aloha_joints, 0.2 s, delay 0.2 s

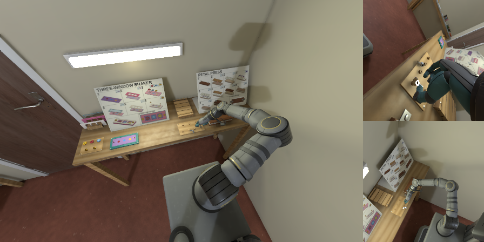R joints 75 65 57 97 -17 49 -118, 457 -123 852, 26 -1 -97, 1 100 -1, 14, tips 14 21 91, 14 58 91, 5 37 62. Torso joints 578. Base. Camera 12 138 1543, 59 -16 -79, -26 -96 0
[1.318, 1.140, 1.002, 1.693, -0.293, 0.862, -2.057, 0.17, 0.014, 0.021, 0.091, 0.014, 0.058, 0.091, 0.005, 0.037, 0.062, 0.578, 0.000, 0.000, 0.000]

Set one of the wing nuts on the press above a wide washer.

[1.305, 1.182, 0.980, 1.672, -0.303, 0.848, -2.076, 0.17, 0.014, 0.021, 0.091, 0.014, 0.058, 0.091, 0.005, 0.037, 0.062, 0.578, 0.000, 0.000, 0.000]
